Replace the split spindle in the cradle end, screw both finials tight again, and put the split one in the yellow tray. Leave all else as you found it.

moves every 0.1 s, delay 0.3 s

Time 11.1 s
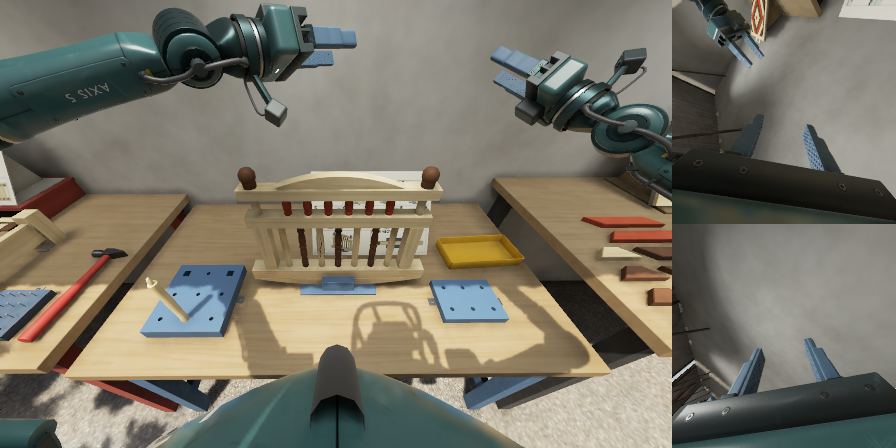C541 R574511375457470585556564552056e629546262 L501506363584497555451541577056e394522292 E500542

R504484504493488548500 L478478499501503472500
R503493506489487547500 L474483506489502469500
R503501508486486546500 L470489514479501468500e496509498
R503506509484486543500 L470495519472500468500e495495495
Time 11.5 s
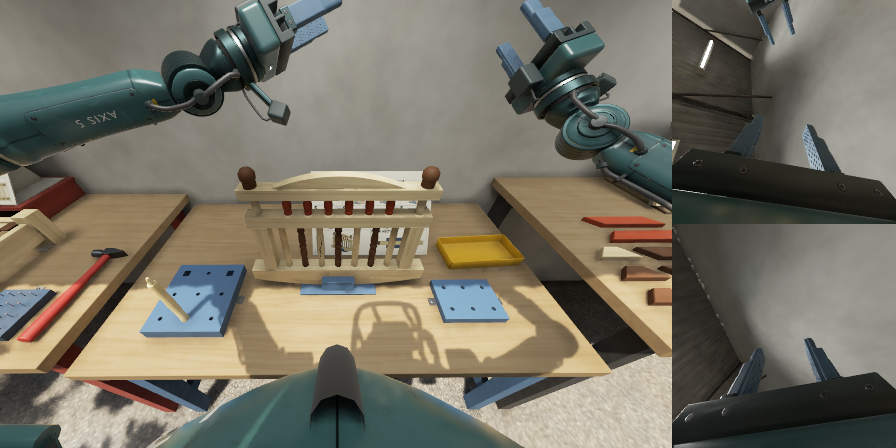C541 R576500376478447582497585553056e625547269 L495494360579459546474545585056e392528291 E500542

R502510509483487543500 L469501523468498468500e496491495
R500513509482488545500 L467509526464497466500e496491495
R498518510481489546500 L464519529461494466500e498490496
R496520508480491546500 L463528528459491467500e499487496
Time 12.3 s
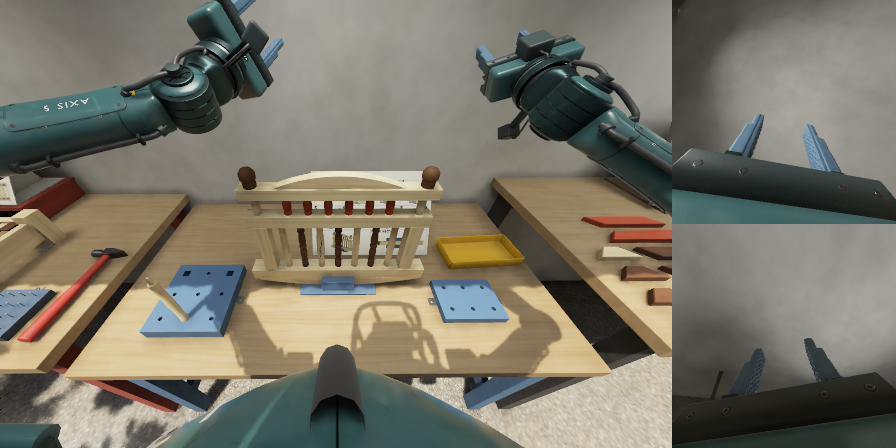C541 R576509383502479598403525507056e621549277 L468500377529469591537591519056e389526289 E500542

R483532498474504544500e484501519 L483554498457485482500
R482533494472507542500e482500520 L488552490458486486500
R481531491472510539500 L490548483458487489500
R480531488471514537500 L492544477458487491500
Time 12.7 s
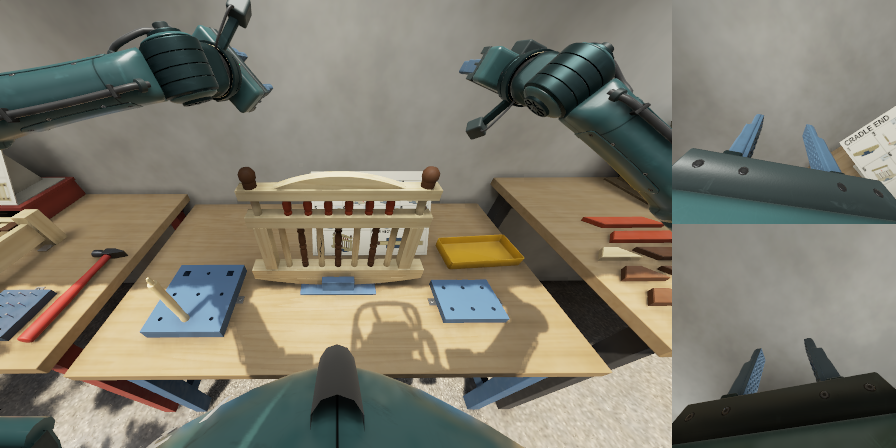C541 R570523384503521598412454513056e614549285 L457524382505530595570567475056e392519289 E500542

R481531485469518534500 L494540471458488493500
R481529481468521531500 L495534467457490495500
R481528477467525527500 L494528464457492495500
R483526475466528522500e478483516 L494520465461493496500e517499511
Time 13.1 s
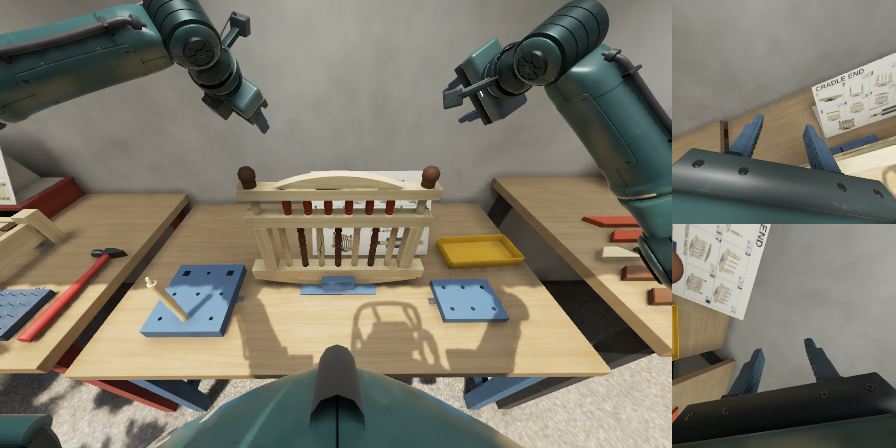C541 R561536379499560580453429552056e604549294 L453543373497578562584536458056e398517293 E500542

R484523473465531518500e487469510 L494514471468495497500e514500509
R487521470464534513500e490462507 L496507480478497498500e510501506
R489518470466534509500e489465506 L497504489488499499500
R492512475472530504500e489472504 L498502496495499500500
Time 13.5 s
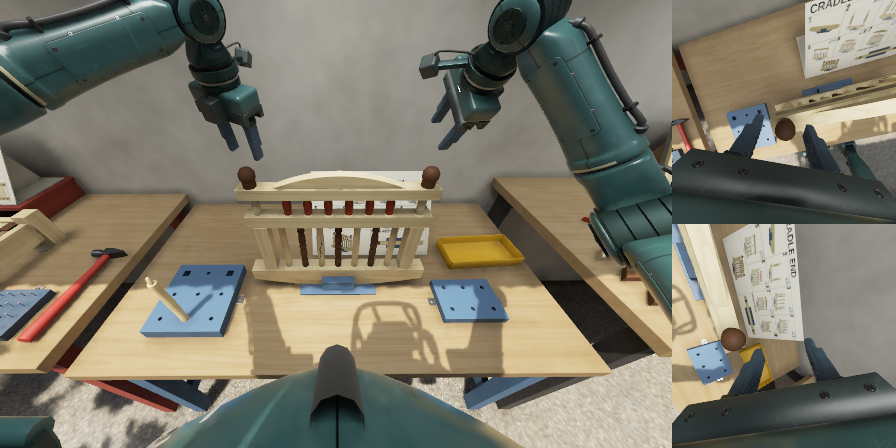C541 R554547368498590544504456590056e595543301 L451552359499599511590506456056e405517298 E500542

R495508482480522501500e493476501
R498504490489512500500e496486500
R500501496495505501500e499492500
Re500497500
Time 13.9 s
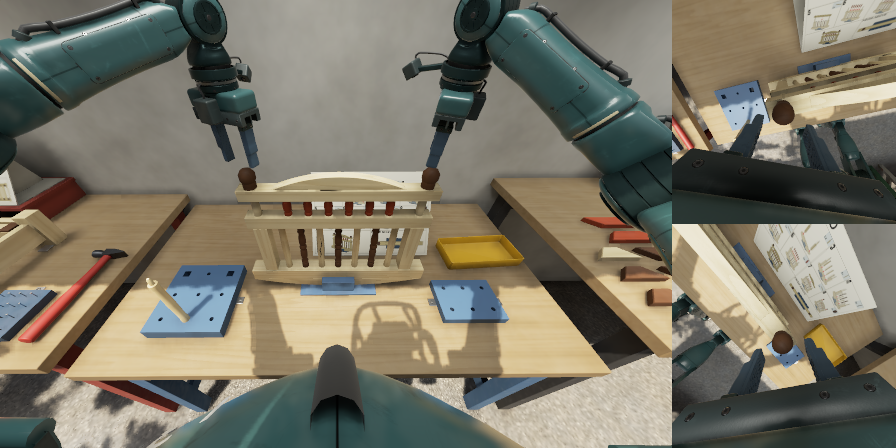C541 R550552358500600507543494590056e592533302 L450553356500600500590500457056e406517299 E500542

R500500501
hold
hold
hold
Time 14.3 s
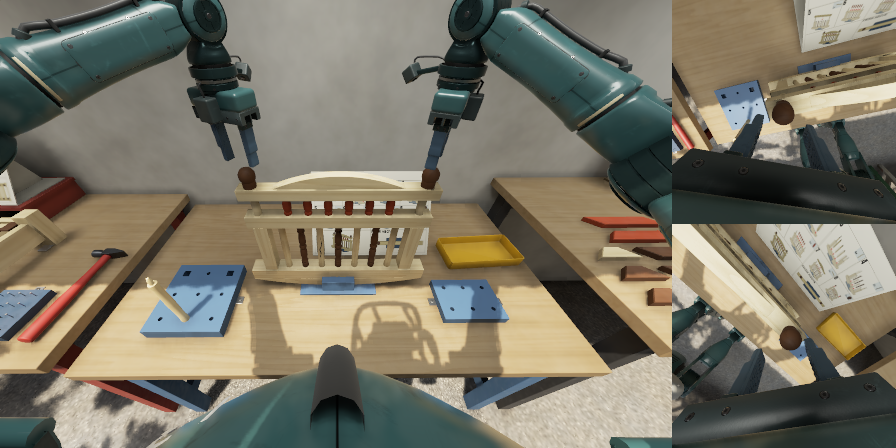C541 R550553357500600500550500587056e591528302 L450553356500600500590500457056e406518299 E500542

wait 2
R501505501 L500505501
R502511502500500500492e504501498 L500510502500500500492
R504519504e507501496 L500518503
R504523505e508501496 L500523503501500501500
R503525504e507502497 L500525502
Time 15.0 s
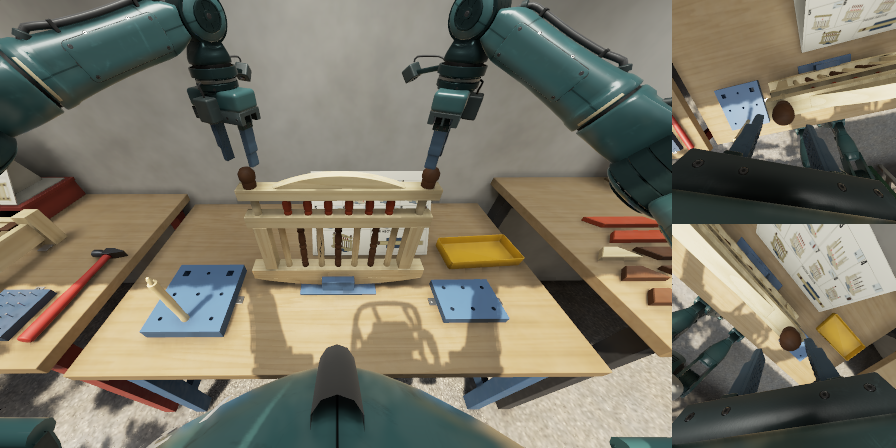C541 R550554357500600500549500587056e591529302 L450554356500600500590500457056e406519299 E500542

R501523502e507501496 L500522501
R501518500e505502497 L500516501
R500510500 L500509500
R500504500 L500503500
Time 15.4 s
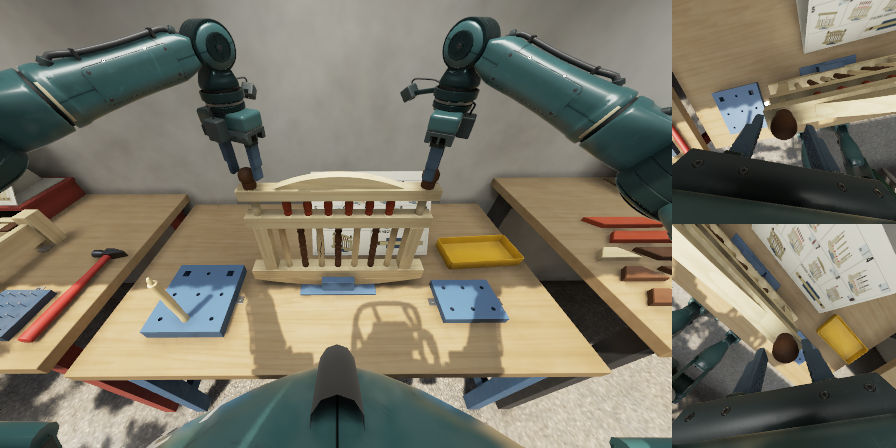C541 R551564359500600500549500587048e594530301 L450563357499600501590501457056e405523299 E500542

L500501500
hold
R500500500500500500460 L500500500500500500460
R500500500500500500460 L500500500500500500460
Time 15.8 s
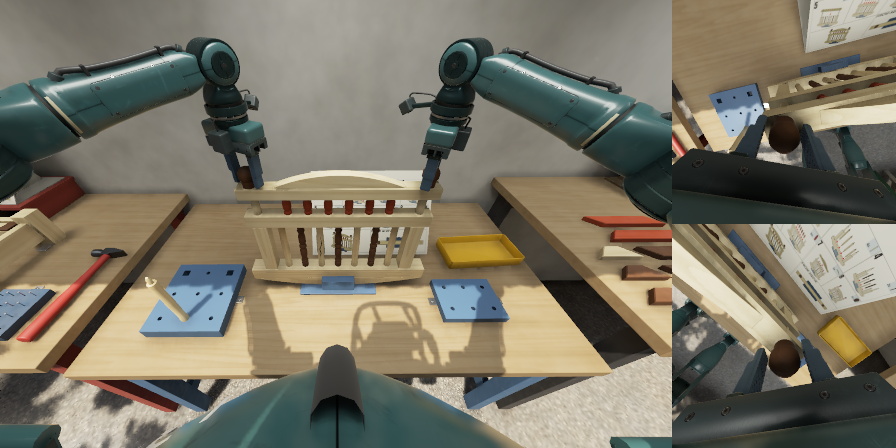C541 R552567359500600500549500587048e595529300 L450566357499600501590501457048e404524299 E500542

R500500500500500500460 L500500500500500500460
R500500500500500500464 L500500500500500500462
hold
hold
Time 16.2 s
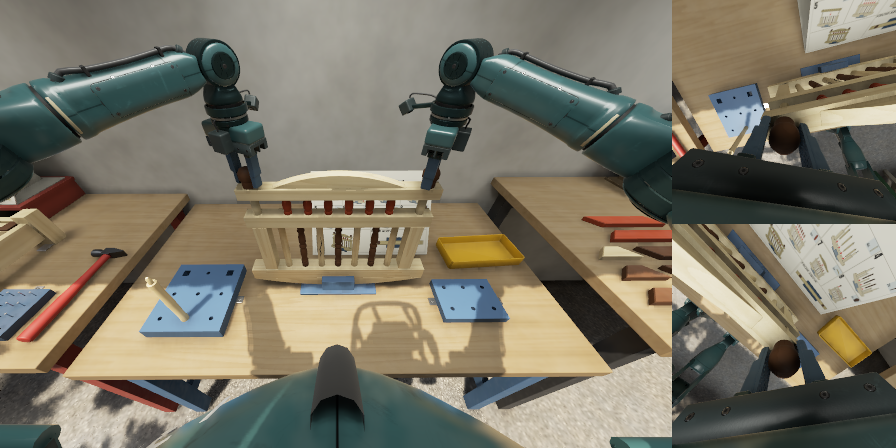C541 R551567359500600500550500587035e595530300 L450566357499600501590501457035e404524299 E500542

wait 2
R500500500500477500500 L499500500500478500500
R500500500500454500500 L499500500500455499500e499496499
R500500500500444500500 L500500500500444499500
R500500500500445500500 L500500500500445499500
R500500500500444500500 L501500500500444499500e500497499
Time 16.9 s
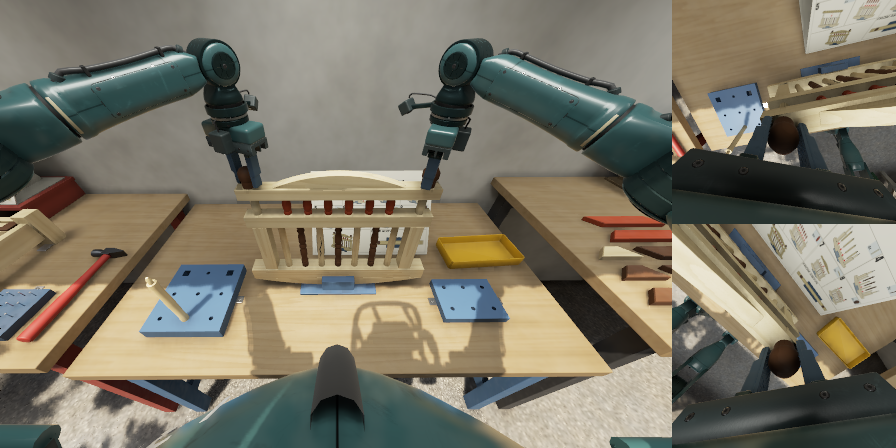C541 R551567359500600500529500596035e595530300 L450566357499600501597501477035e404523299 E500542

R500500500500443500500 L501500500500443499500
R500500500500444500500e500498500 L501500500500444499500
R500500501500444500500 L501500500501444499500
R500500501500443500500 L501500500501443499500e499496498
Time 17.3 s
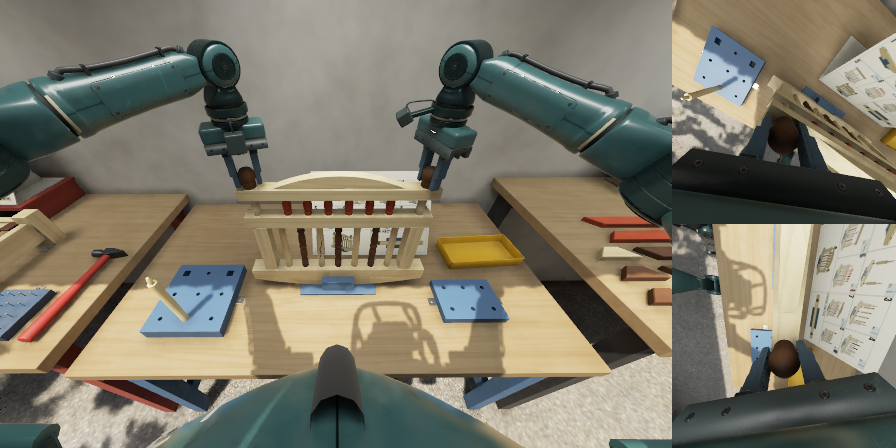C541 R552567359500600500452500588035e595531300 L450567357499600500584501554035e405522299 E500542

R499500500501444500500 L501500501501444498500
R499500500501443500500e501498499 L501500501501444499500
R499500501500444500500 L501500501501445499500
R499500501500444500500 L501500501501444500500e500494498
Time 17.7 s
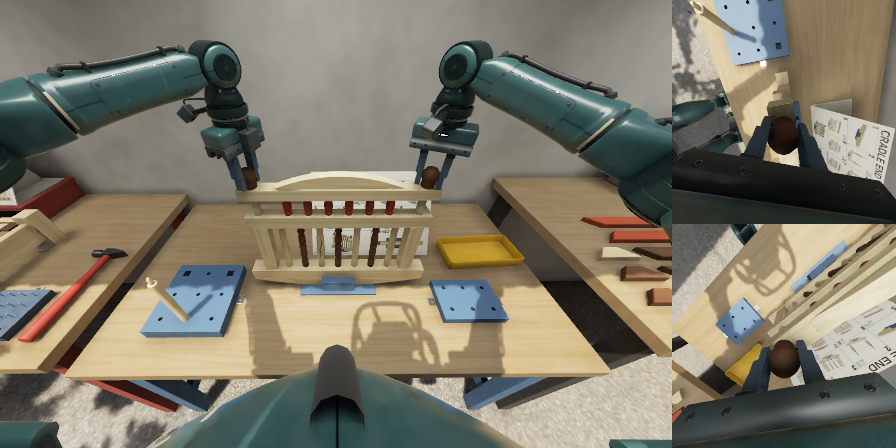C541 R552567359500600499406500535035e595531301 L450567357498600500528501596035e405521299 E500542

R499500500501444500500 L501500501501444500500
R499500500501444500500 L501500501501444500500
R499500500500443500500 L501500501501444500500e500494498
R499500501500444500500 L501500501501444500500
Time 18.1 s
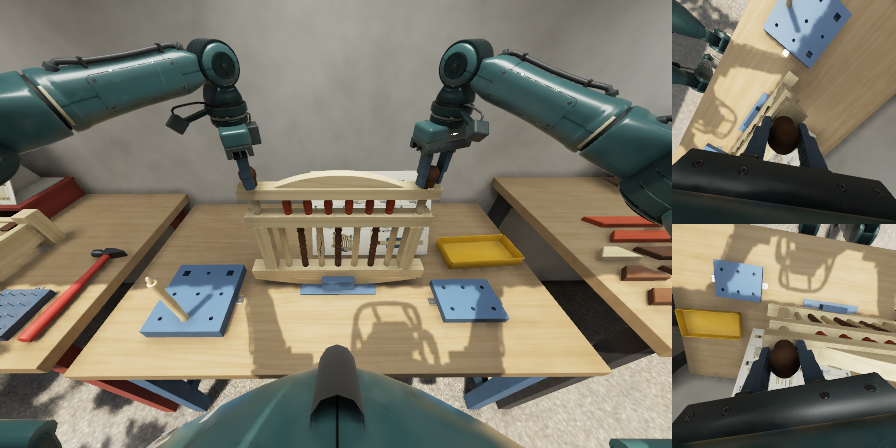C541 R552567359500600499415500447035e595531301 L450567357500600499441500581035e405519298 E500542

R499500500501444500500e500497500 L501500500501444500500
R499500500501444500500 L500500500501444500500e500495498
R499500500501443500500 L500500501501443500500
R499500501500444500500 L500500501500444499500
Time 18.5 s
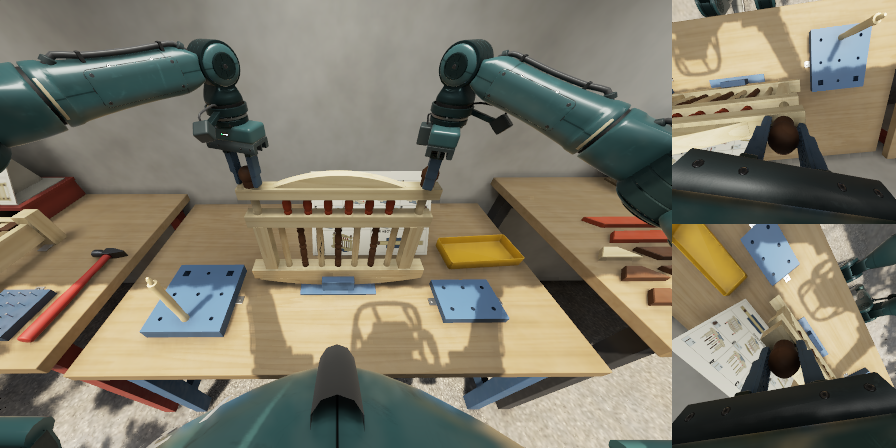C541 R552567359500600499480499402035e595531301 L450567357499600500401499513035e405517298 E500542

R499500501500444501500 L500500501501445499500e500494498
R500500500500444501500 L500500500501444499500
R500500500501445501500 L500500500501444499500
R500500500501444501500 L500500501501443499500e500493497
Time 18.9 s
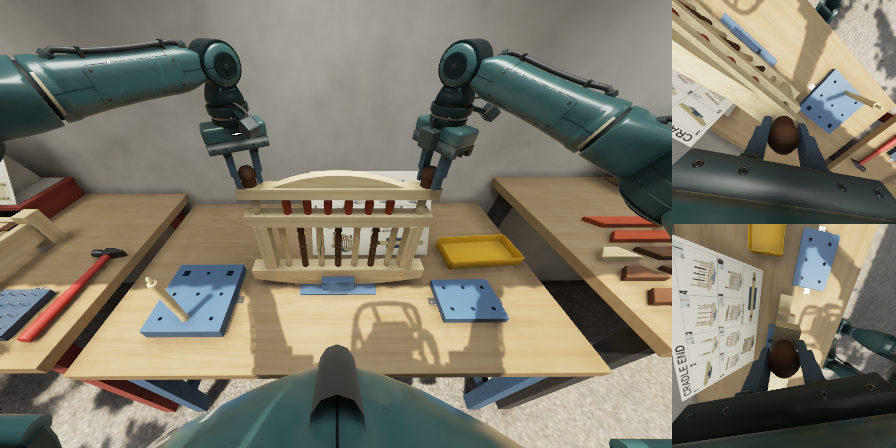C541 R551567359500600499558499419035e594531301 L450566357499600500423499436035e406515297 E500542

R500500501501443501500 L500500501501444499500
R500499500501444501500e501498500 L500500501501444499500
R499499500500447501500 L500500501501447499500
R499499500500466500500 L499500500501466500500
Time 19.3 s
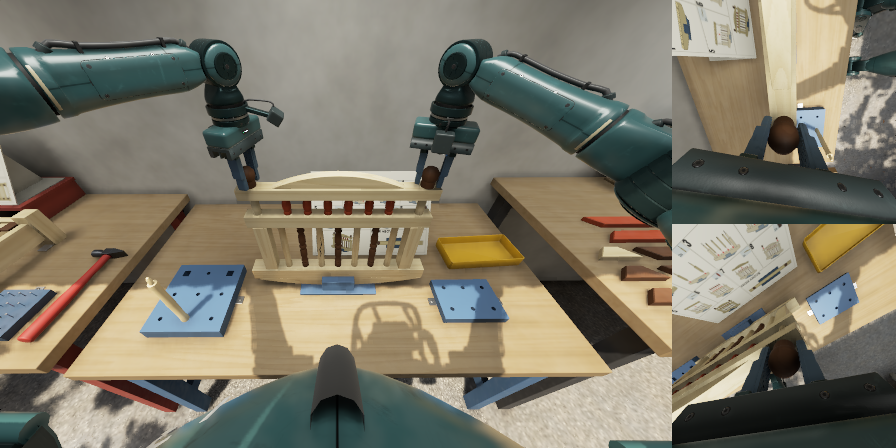C541 R552567359500600499599500486035e594532301 L450567357499600500493500400035e407512297 E500542

R499500500500486501511 L499500500501487500511
hold
R500500500
hold
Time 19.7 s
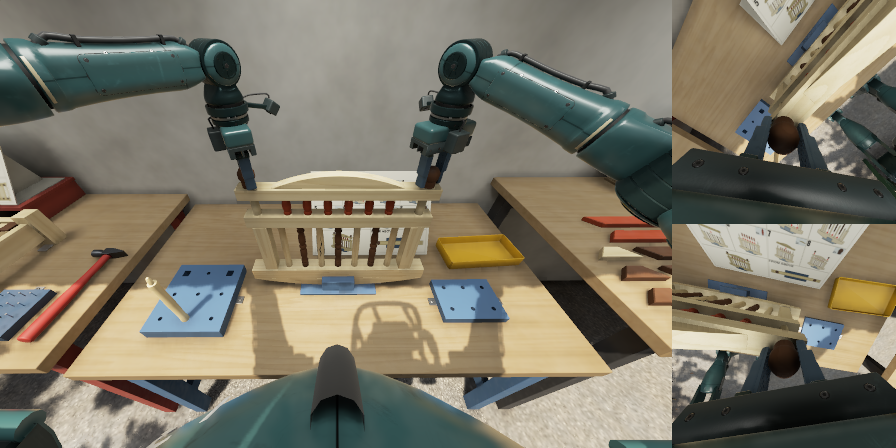C541 R552567359500600499589500545035e594531301 L450566357500600500551500414035e407511296 E500542

R501500500500505500500 L500500500500504500500
R501500500500524500500 L500500500500523500500e500500500
R500500500500544500500 L500500500500544500500
R500500500500555500500e500498500 L500500500500555500500
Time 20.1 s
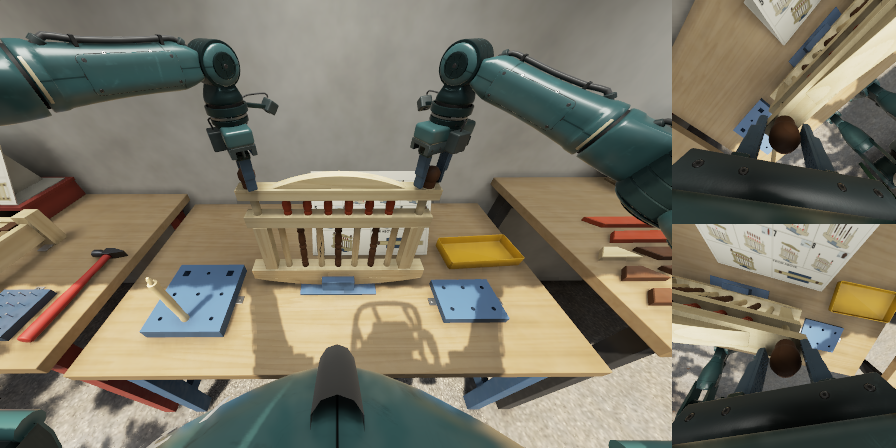C541 R551567359499600500589501545046e595531301 L450566357500600501551501414046e407511296 E500542

R500500500500557500500 L500500500500557501500
R500500500500557500500 L500500500500557501500e499504501
R500500500500558500500 L500500500500558500500
R500500500499558500500 L500500500500558500500
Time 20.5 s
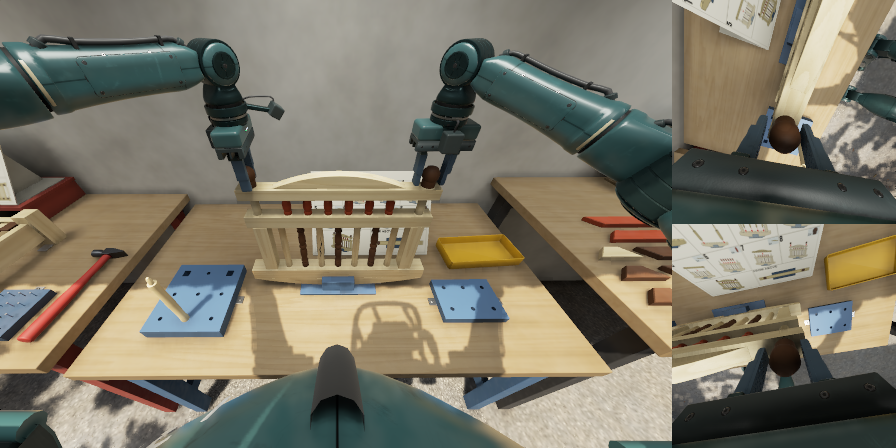C541 R552567359499600500599501484046e595531300 L450566357500600500491500400046e406513297 E500542

R500500500499558500500e500498500 L499500500500558501500e499505501
R500500500500557500500 L500500500500557501500
R500500500500557500500 L501499500500557501500
R500500500500558500500 L500500500500558500500e500504502
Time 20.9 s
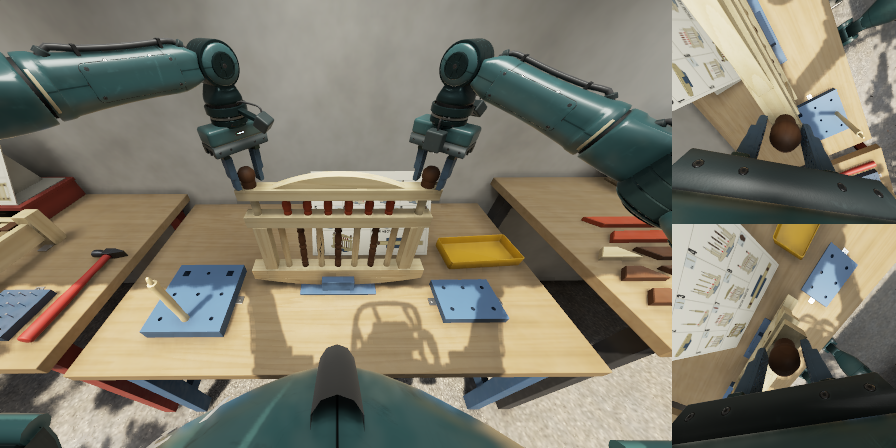C541 R552567359499600500554500416046e595531301 L450567357500600501420500440046e405516297 E500542

R500500500500557500500 L500501500500557500500
R500500500500557500500e500498500 L500500500500557500500
R500500500500557500500 L500500500500557501500
R500500500500558500500 L500500500500557501500e500503501
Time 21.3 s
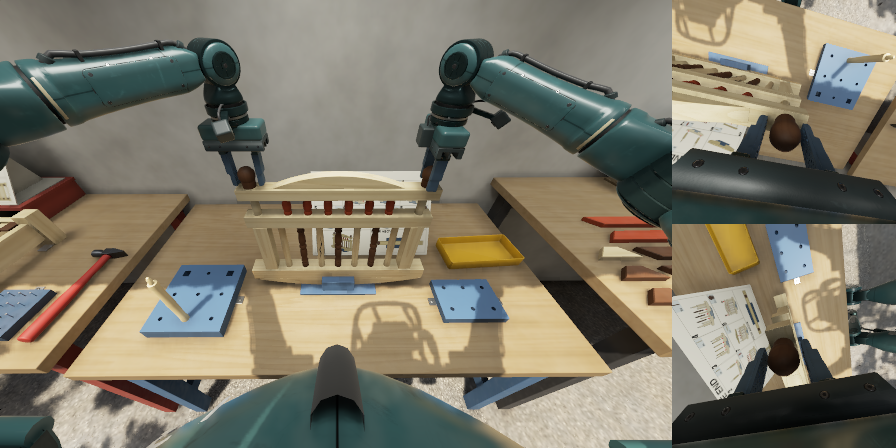C541 R552567359500600500474500403046e595531301 L450566357500600501402500520046e405518298 E500542

R500500500500557501500 L500501500500557501500
R500500500500558501500e501498499 L500500500500558500500
R500500500500557500500 L500500500500557500500
R500500500500558500500 L500500500500558501500e500502500
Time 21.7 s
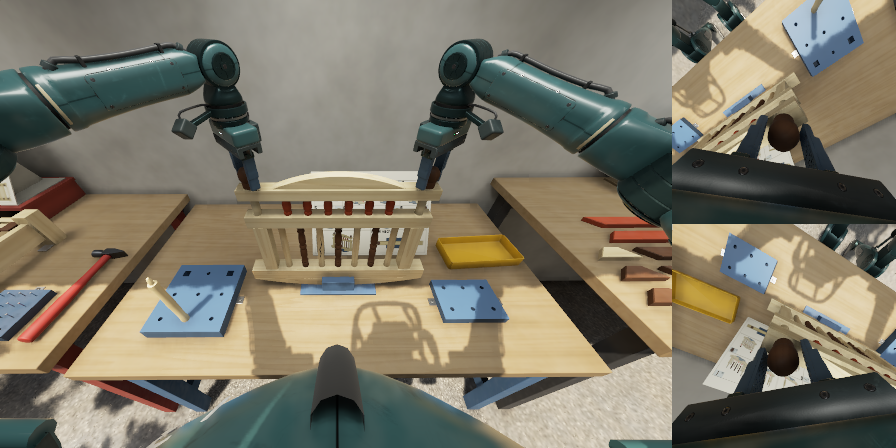C541 R552567359500600500411500454046e595531301 L450567357500600500448499585046e405520298 E500542

R499500500500558501500 L500500500500558501500
R500500500500558501500 L500499500500558500500
R500500500499557500500e500497500 L500500500500557500500e499503500
R500500500499557500500 L500500500500557500500
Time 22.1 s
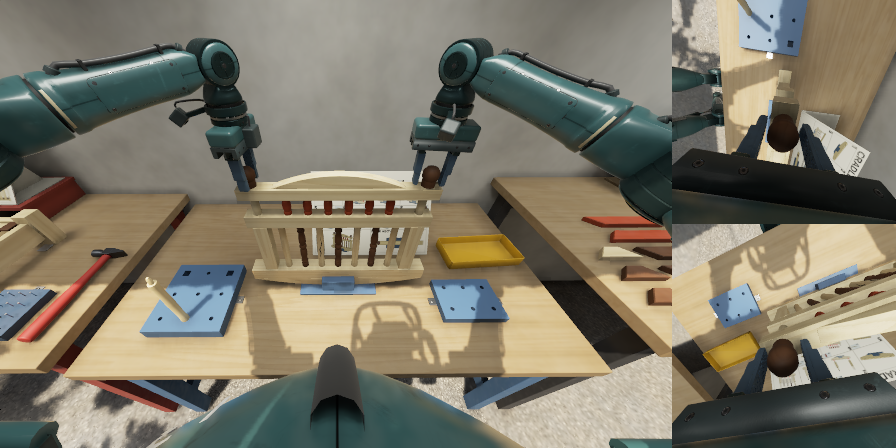C541 R552567359500600500406500535046e595531300 L450566357499600500528500596046e405521299 E500542

R500500500500557500500 L500500500500558500500
R500500500500557500500 L500501500500557501500e500502500
R500500500500553500500 L500500500501553501500
R500500500500534500500 L500499500501534500500
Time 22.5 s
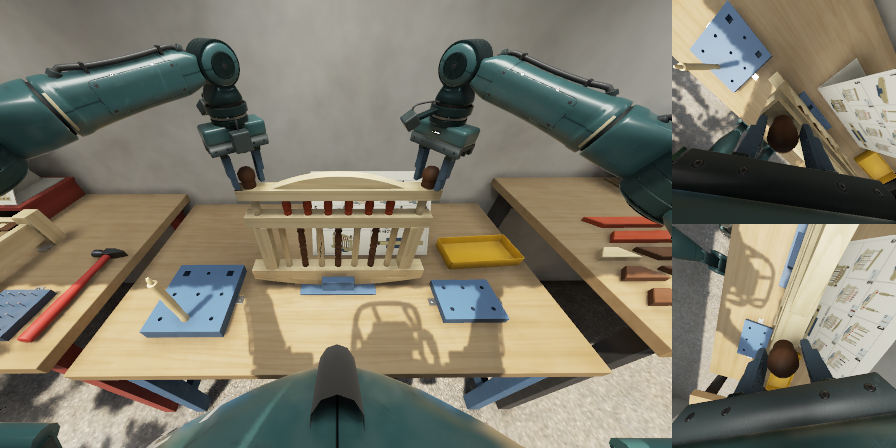C541 R552567359500600499463500593046e595530301 L450566357500600500590500543046e405523299 E500542

R500500500500513500500
R500500500 L500501500500502500500
R500500500500500500460 L500501500500500500460
R500500500500499500460 L500500500500500500460
